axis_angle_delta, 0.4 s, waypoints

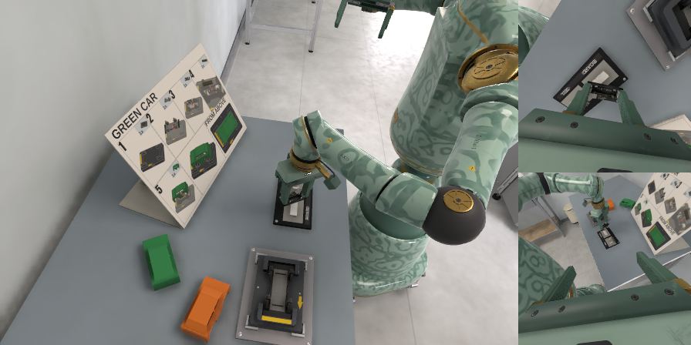R 330 -42 334, 12 81 -57, 99 -14 0, 110. L 394 377 83, 2 1 -100, 76 65 2, 50. Base. Camera 390 909 746, 12 -65 -75, -97 -25 6

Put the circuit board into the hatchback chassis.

right position: 0.0 0.0 0.0; rotation: -0.14 -0.98 0.13 0.1
left position: -0.9 10.0 1.3; rotation: -0.02 0.02 1.00 25.6; gripper: 4.0
base: 0.0 0.0 0.0
